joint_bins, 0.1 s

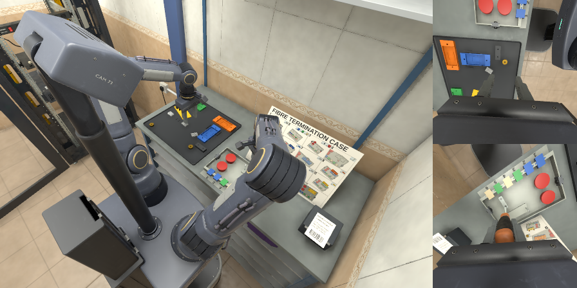R joints -9 20 11 105 -26 64 -123, 414 -141 191, 0 0 -100, 41 91 0, 29. L joints 21 9 34 107 -26 73 -67, 382 220 233, -1 0 -100, -100 0 1, 46. Torso joints 575. Base. Camera -74 -364 902, 48 44 -76, 69 -72 2

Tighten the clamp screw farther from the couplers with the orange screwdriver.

128 129 128 129 128 126 129 0 128 128 128 128 128 128 128 107 128 128 128 128
